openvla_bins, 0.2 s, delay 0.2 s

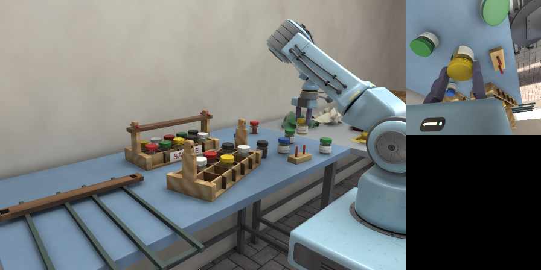R 415 -56 1169, 0 97 26, 42 24 -88, 44. Base. Camera 383, 0 -97 -26

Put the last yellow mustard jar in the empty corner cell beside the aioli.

95 129 99 128 96 118 122 128 128 128
